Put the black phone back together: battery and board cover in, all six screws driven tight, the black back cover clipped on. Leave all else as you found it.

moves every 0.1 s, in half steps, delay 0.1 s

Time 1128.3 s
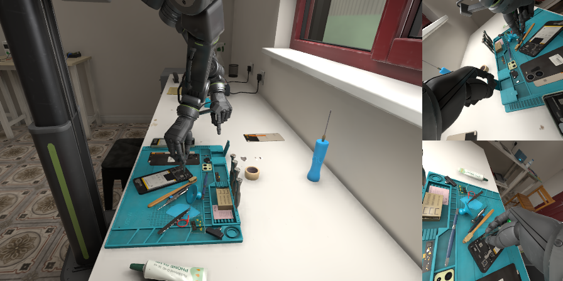C527 R481587396509600500442505419001t511532604i520547606m505544604r492534552l482534547e491482376 L505583447495600499462499592000t528435579i524411604m505467554r492468549l482469546e462491510

hold
hold
hold
hold
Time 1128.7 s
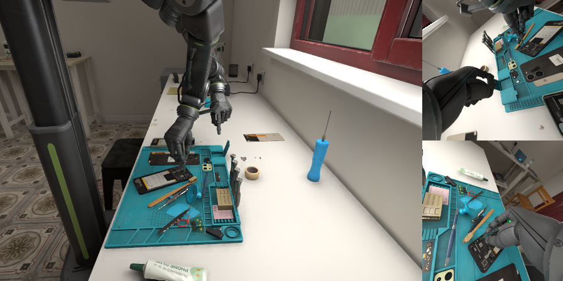C527 R481587396509600500442505419001t511532604i520547606m505544604r492534552l482534547e491482376 L505583447495600499462499592000t528435579i524411604m505467554r492468549l482469546e462491510

hold
hold
R498496502
R498494502
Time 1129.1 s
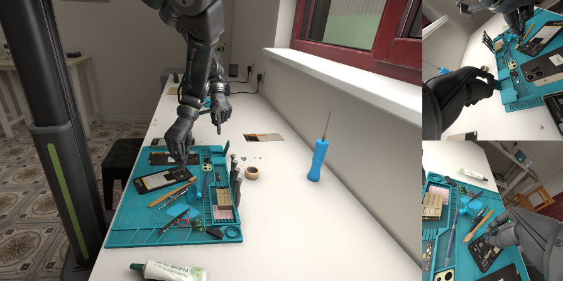C527 R481587396509600500442505419001t511532604i520547606m505544604r492534552l482534547e491482376 L506583447495600499462499592000t528435579i524411604m505467554r492468549l482469546e462491510

R500492500
hold
hold
R498498500
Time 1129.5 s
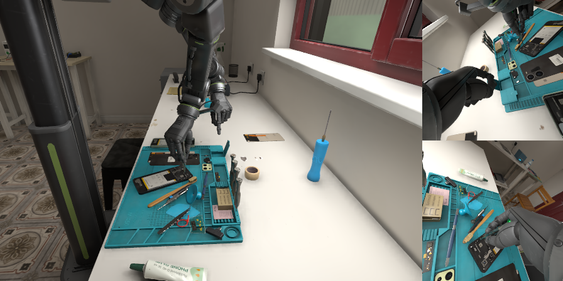C527 R482586396509600500442505419001t511532604i521547606m505544605r492534552l482534547e491481376 L506583447495600499462499592000t528435579i524411604m505467554r492468549l482469546e462491510

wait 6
R496500499
R496502499
R496504499
R498504502
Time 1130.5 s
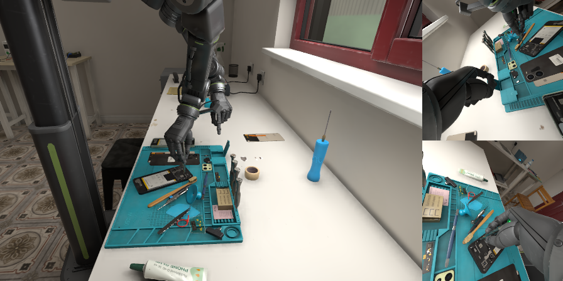C527 R481587396509600500442505419001t511532604i521547606m505544605r492534552l482534547e491481375 L506583447495600499462499592000t528435579i524411604m505467554r492468549l482469546e462491510

hold
hold
hold
hold
